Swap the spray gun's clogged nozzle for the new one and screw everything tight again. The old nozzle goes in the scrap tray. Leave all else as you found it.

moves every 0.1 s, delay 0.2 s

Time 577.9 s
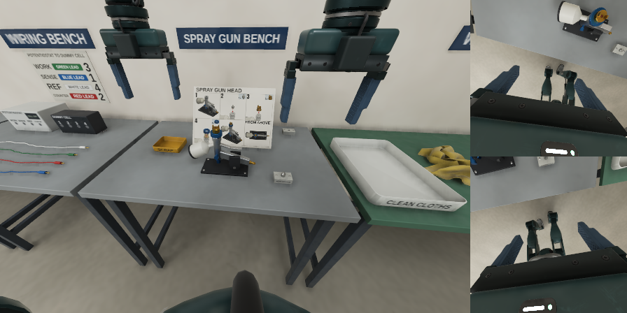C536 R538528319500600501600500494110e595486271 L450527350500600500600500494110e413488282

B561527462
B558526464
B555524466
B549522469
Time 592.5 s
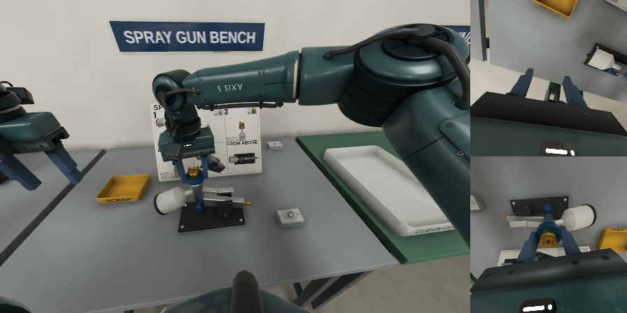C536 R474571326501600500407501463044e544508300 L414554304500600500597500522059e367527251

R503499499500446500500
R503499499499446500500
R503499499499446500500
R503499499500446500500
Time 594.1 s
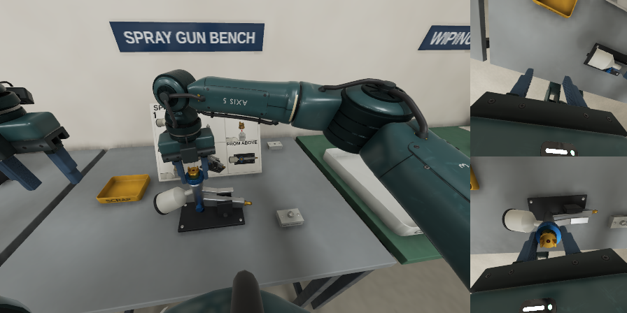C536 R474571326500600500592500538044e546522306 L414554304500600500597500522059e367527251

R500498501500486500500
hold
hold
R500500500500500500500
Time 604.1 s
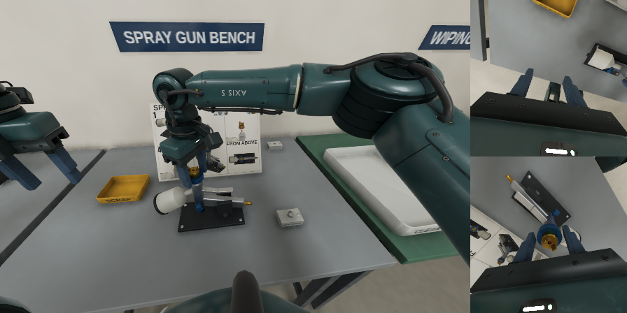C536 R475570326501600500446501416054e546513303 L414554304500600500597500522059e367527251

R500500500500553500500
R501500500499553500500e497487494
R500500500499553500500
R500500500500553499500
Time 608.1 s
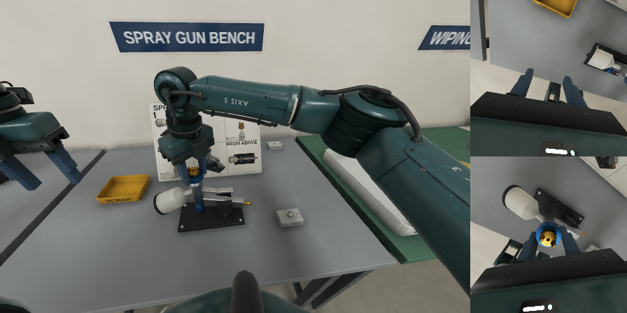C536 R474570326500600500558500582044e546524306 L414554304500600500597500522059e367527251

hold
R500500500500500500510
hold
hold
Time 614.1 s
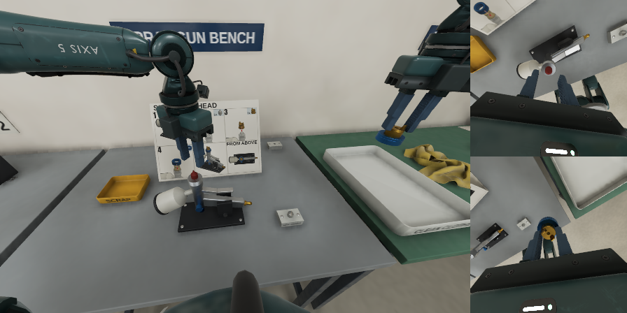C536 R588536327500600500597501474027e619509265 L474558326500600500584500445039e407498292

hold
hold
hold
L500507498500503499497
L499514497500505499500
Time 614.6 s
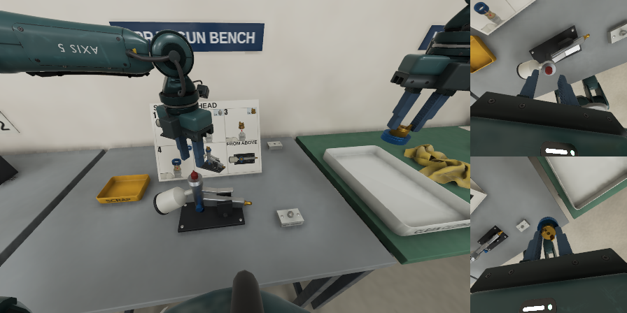C536 R590536327500600500596500472027e620510265 L474558326500600500584500445039e407498292

L498521497500506500494
L499523498500505500492
L500520498500503500500
L500513499
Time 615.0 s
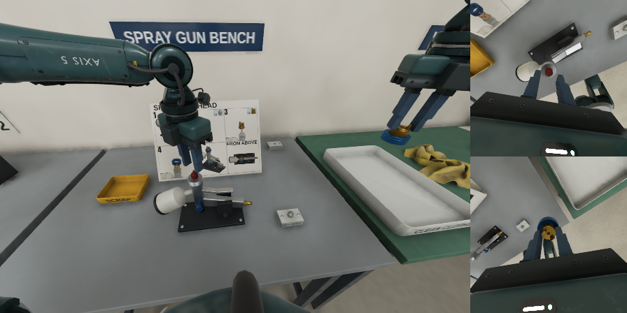C536 R590536327500600500596500472027e620510265 L474563325500600500580500440030e405501293

hold
L500501500
L500500500500500500472
hold
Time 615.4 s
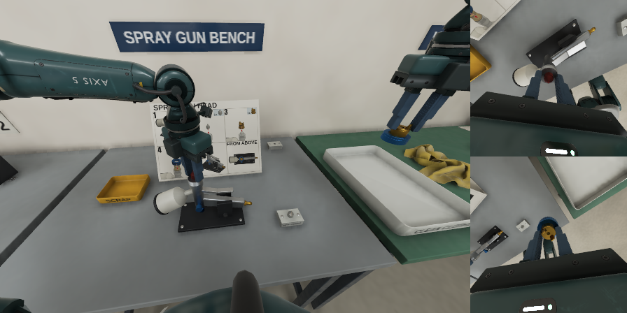C536 R590536327500600500596500472027e620510265 L473569324500600500579500438028e405503295

hold
hold
hold
hold
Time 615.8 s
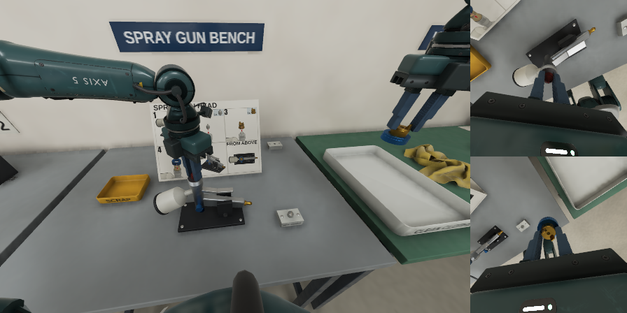C536 R590536327500600500596500472027e620510265 L473569324500600500579500438017e405504295

L500500501500478500500e503491496
L500500501500455500500
L500500501500445500500
L500500501500445500500e505487494
L500500501501446500500
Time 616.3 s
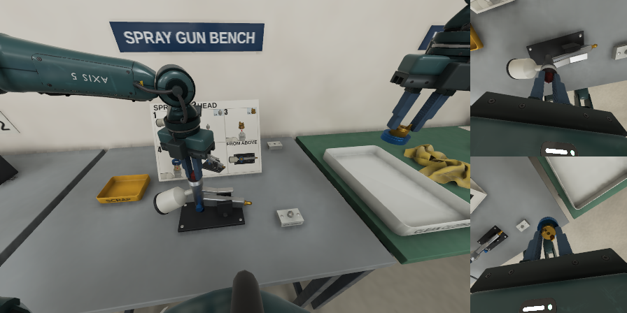C536 R590536327500600500596500472027e620510265 L473569324500600500597500475017e406501294

L500500501501446500500e507485492
L500500501500445500500
L500500501500445500500e509484492
L500500501501446500500e505491495
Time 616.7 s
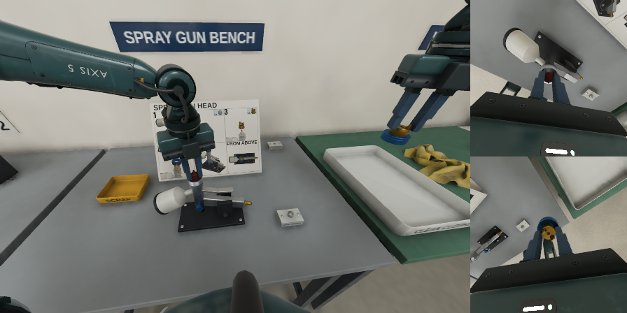C536 R590536327500600500596500472027e620510265 L473569324500600500585500553017e409495291

L500500501501446500500e502496498
L500500501500446500500e500500500
L500500501501446500500e499500501
L500500501501445500500
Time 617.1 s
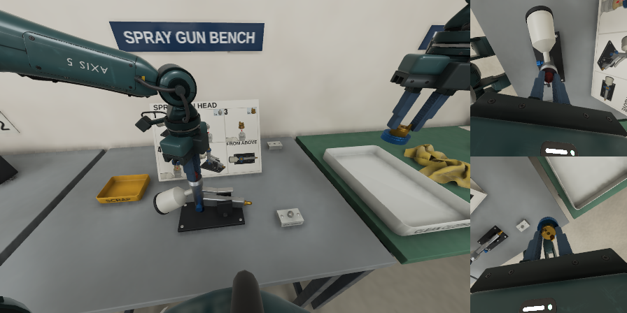C536 R590536327500600500596500472027e620510265 L473569324500600500521500598017e411491289

L500500501500445500500e499500500
L500500501500446500500e499502500
L500500500501446500500e499501500
L500500500501446500500e499501500
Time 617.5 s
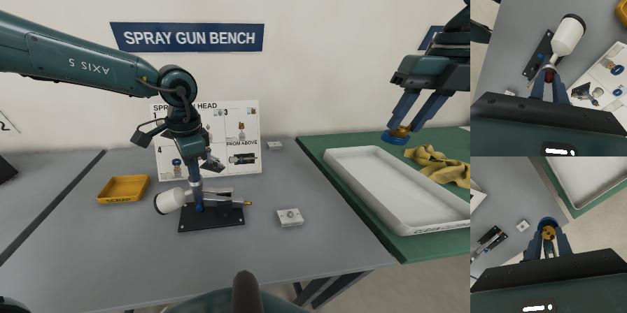C536 R590536327500600500596500472027e620510265 L473569324499600499444500583017e411491289

L500500500500445500500e500499500
L500500500500445500500e500500500
L500500500500446500500e500500500
L500500500500446500500e499501500
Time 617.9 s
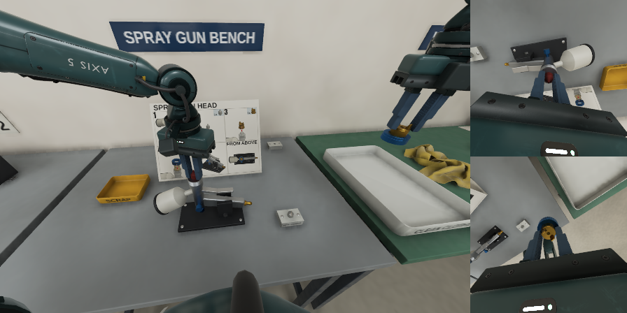C536 R590536327500600500596500472027e620510265 L473569324500600499401500516017e411492289

L500500500500446500500
L500500500500446500500e501498499
L500500500500445500500e499501501
L500500500500445500500e499500499
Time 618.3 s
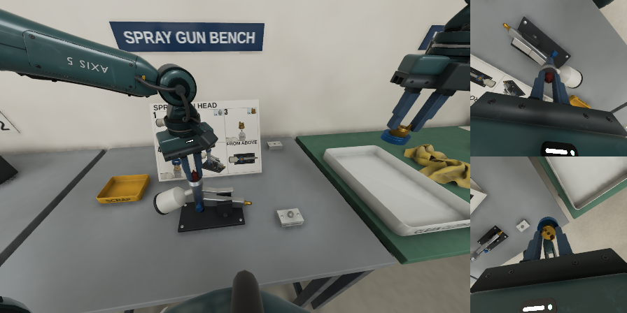C536 R590536327500600500596500472027e620510265 L473569324500600499419499441017e411491289

L500500500500449500500
L500500500500468500500
L500500500500488500500
hold
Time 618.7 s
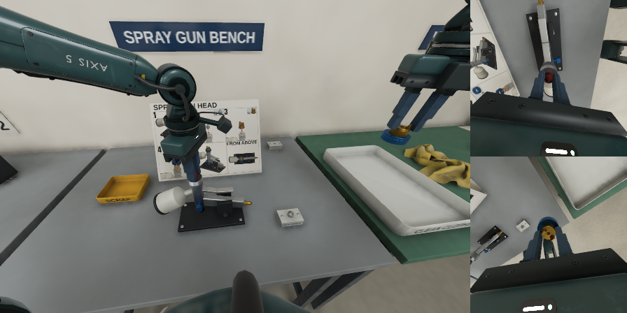C536 R590536327500600500596500472027e620510265 L473569324500600499482499402017e412490288

hold
L500500500500500500510
hold
hold
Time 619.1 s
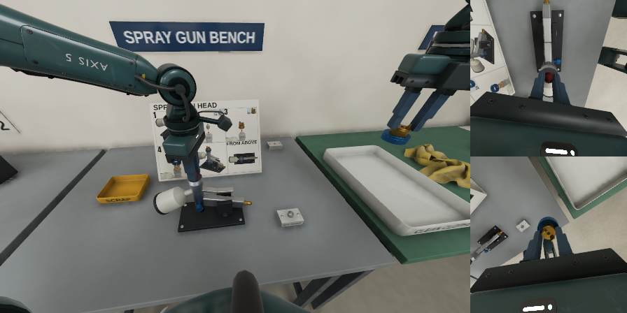C536 R590536327500600500596500472027e620510265 L473569324500600499486499401017e413489288

hold
L500500500500504500500
L500500500500522500500
L500500500500542500500
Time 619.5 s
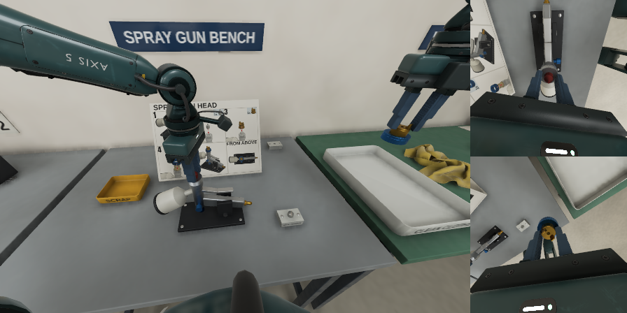C536 R590536327500600500596500472027e620510265 L473569324500600499486499401027e413489288

L500500500500551500500
L500500500500553500500
L500500500500553500500
L500500500500553500500e494511505
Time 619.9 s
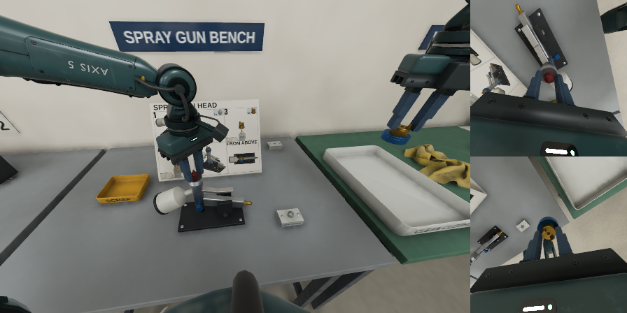C536 R590536327500600500596500472027e620510265 L473569324500600499432499427027e410493290

L500500500500553500500
L500500500500553500500
L499500500500553500500
L500500500500553500500e495510504
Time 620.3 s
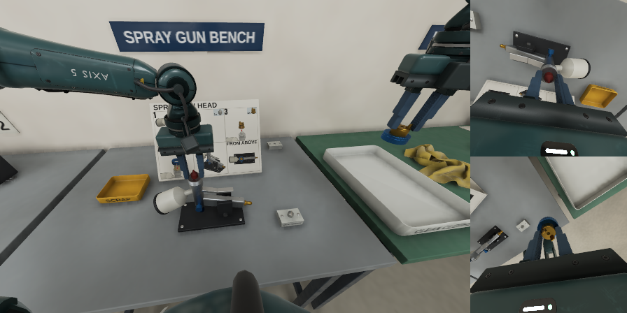C536 R590536327500600500596500472027e620510265 L473569324499600499400499496027e407499293

L500500500500553500500
L500500500500553500500
L500501500500552500500e496510504
L500501500500552500500
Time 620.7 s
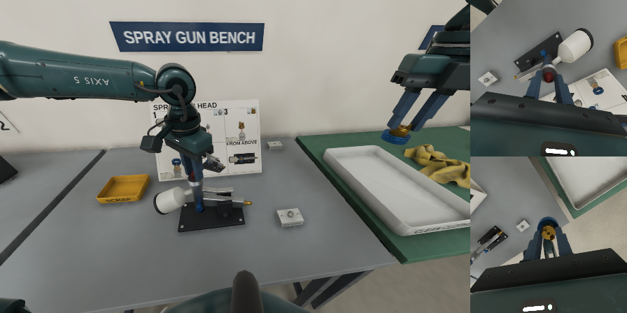C536 R590536327500600500596500472027e620510265 L473569324499600500427500568027e405504295

L500500500500553500500
L500500500500553500500e497509503
L500500500500553500500
L500500499500553500500
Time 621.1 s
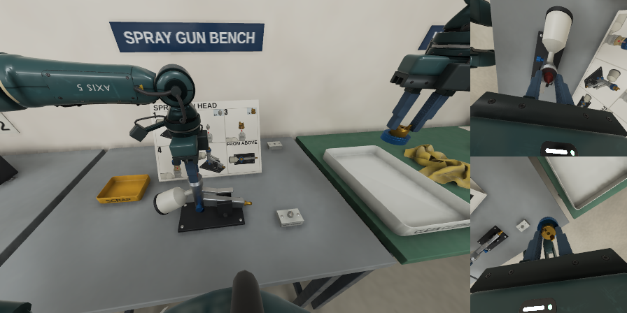C536 R590536327500600500596500472027e620510265 L473569324500600500496500600027e404509297

L500500500500553500500e498508502
L500500500500553500500
L500500500500553501500
L499500500500553501500
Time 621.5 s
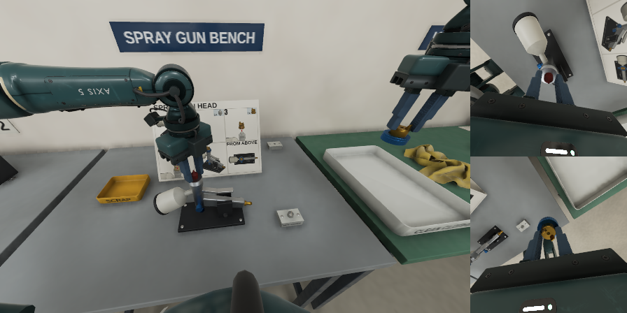C536 R590536327500600500596500472027e620510265 L473569324500600501568499574027e403513298

L500500500500553500500e499507502
L500500499500550500500
L500500499500531500500
L500501500500511500500
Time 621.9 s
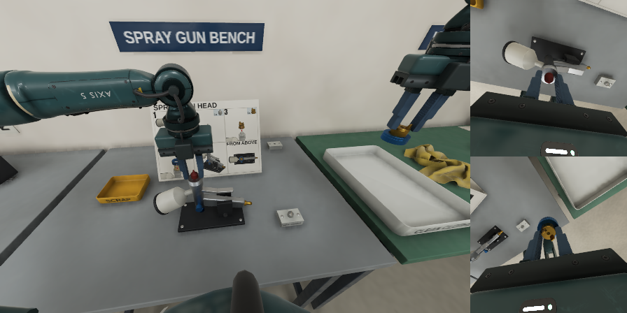C536 R590536327500600500596500472027e620510265 L473569324500600501600500504027e402516299

hold
L500500500500500500474
hold
hold
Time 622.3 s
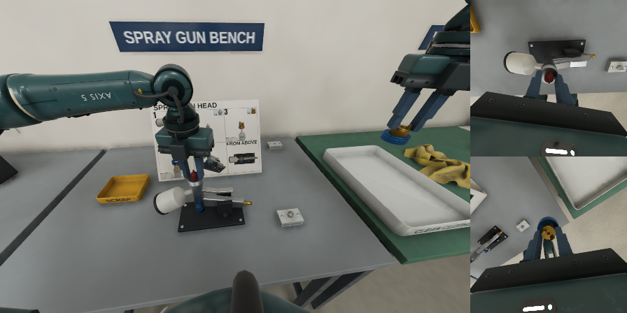C536 R590536327500600500596500472027e620510265 L473569324501600501599500486027e402518300

hold
L500500500500496500500
L500500500500478500500
L499500500500459500500e502492498
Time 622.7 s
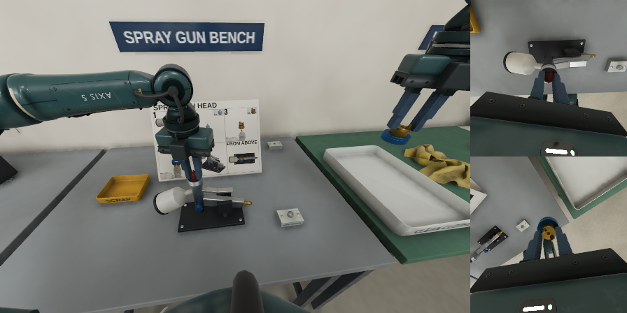C536 R590536327500600500596500472027e620510265 L473569324501600501599499486017e402518300

L499500500500449500500
L499500500500447500500
L499500500500447500500e502490497
L499500500500447500500
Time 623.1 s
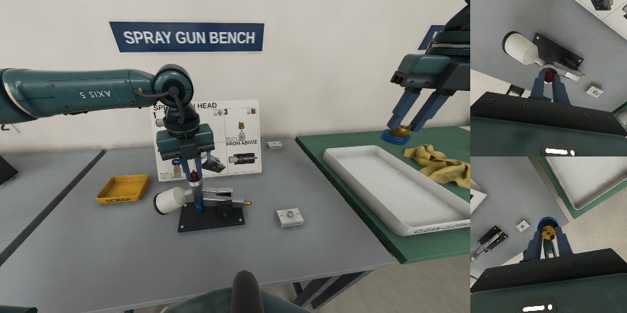C536 R590536327500600500596500472027e620510265 L473569324500600501589499545017e402515299

L499500500500447500500
L499500500500447500500e503490497
L499500500500447500500
L499499500500447500500
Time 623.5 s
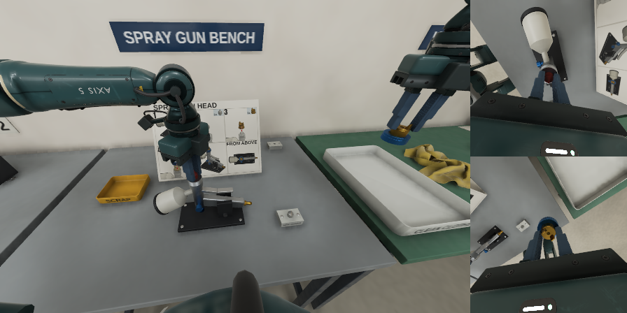C536 R590536327500600500596500472027e620510265 L473569324500600501532500595017e403512298

L499499500500447500500e502488495
L499499500500447499500
L499499500500446500500
L499499500500447500500
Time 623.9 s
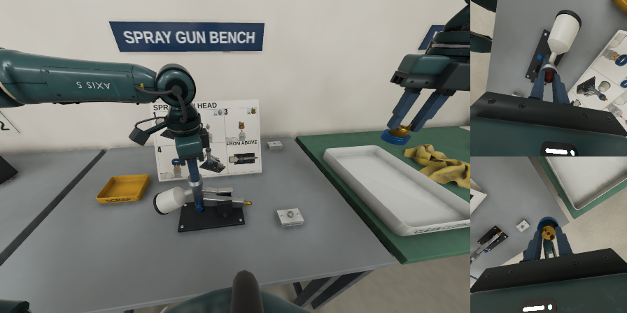C536 R590536327500600500596500472027e620510265 L473569324499600500456500590017e404507296

L499499499500447500500e503487494
L499499499500447500500
L499499499500447500500
L499499499500447500500e505487494
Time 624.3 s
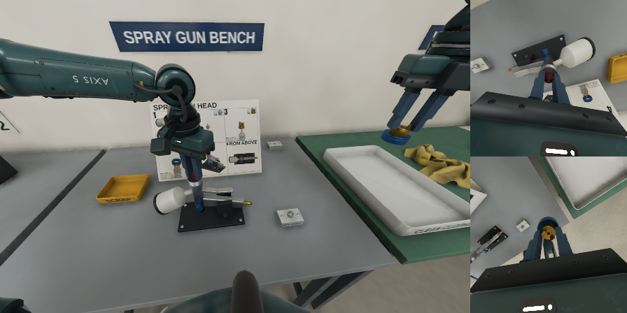C536 R590536327500600500596500472027e620510265 L473569324500600500405500532017e405503294

L500499499500447500500
L500499499500446500500
L500499499500447500500
L500499499500448500500e508484492
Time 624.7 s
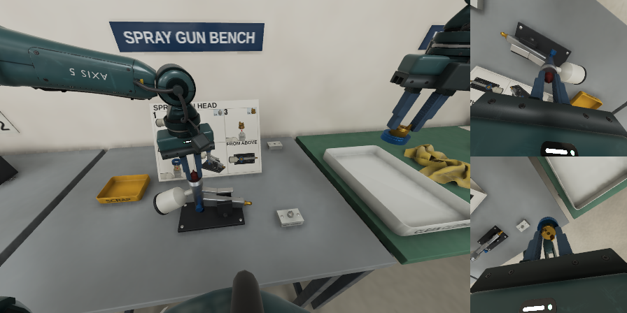C536 R590536327500600500596500472027e620510265 L473569324500600500411500455017e407498292

L500499499500447500500
L500499500500450500500
L500499500500469500500
L500499500500489500500
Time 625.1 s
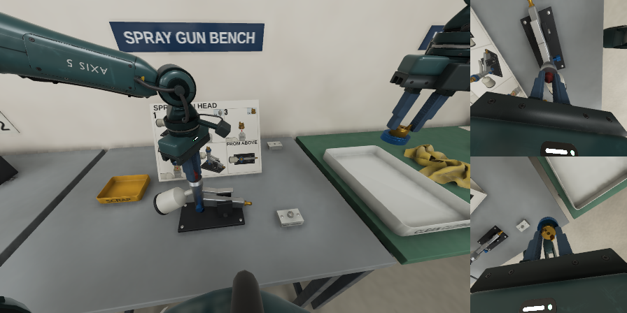C536 R590536327500600500596500472027e620510265 L473569324500600500468500405017e410492289

hold
hold
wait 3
L500498500
hold
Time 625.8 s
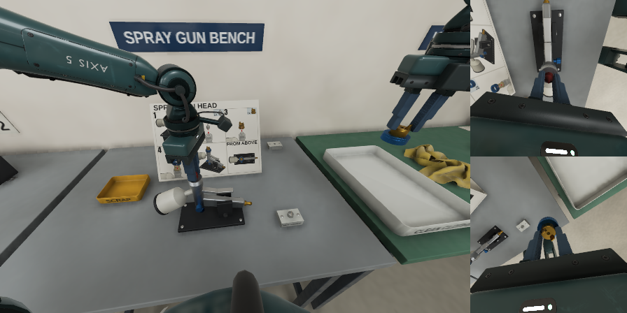C536 R590536327500600500596500472027e620510265 L473569324500600499486499401017e412490288

hold
L500498500500500500510
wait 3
L500501500500512500500
L500501499500532500500
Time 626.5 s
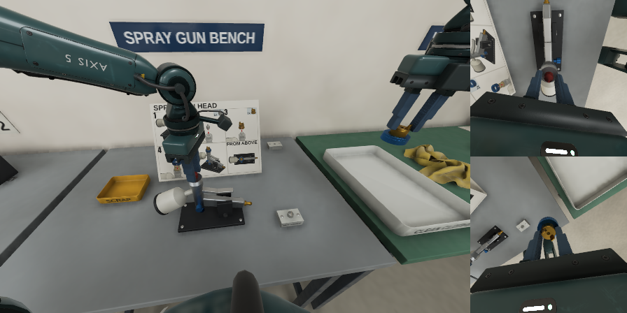C536 R590536327500600500596500472027e620510265 L473568324500600499486499401027e412490288

L500501499500547500500
L500500500500552500500e493513506
L499500500500553500500
L500500500500553500500
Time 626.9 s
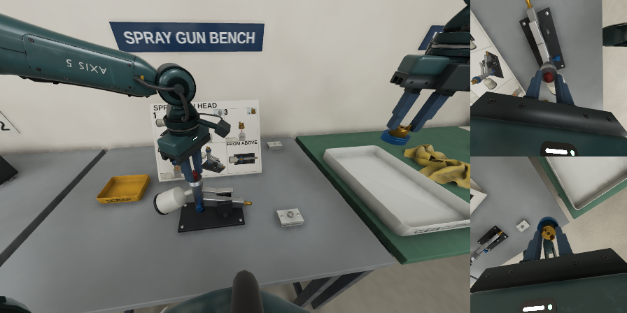C536 R590536327500600500596500472027e620510265 L473569324500600499448500415027e409493290

L500500500500553500500
L500500500500553500500e496510505
L500500500500553500500
L500500500500553500500
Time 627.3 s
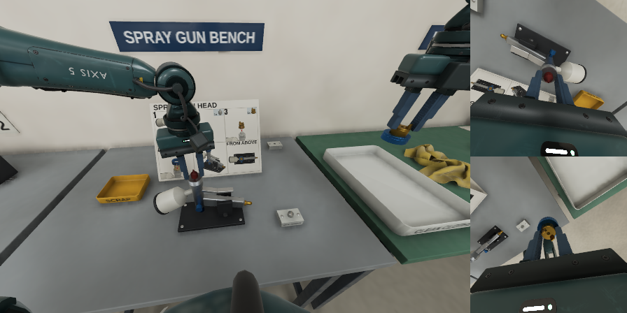C536 R590536327500600500596500472027e620510265 L473568324500600499403500477027e407499293

L499501500500553500500
L500501500500553500500e497510504
L500500500500553500500
L500499500500552500500
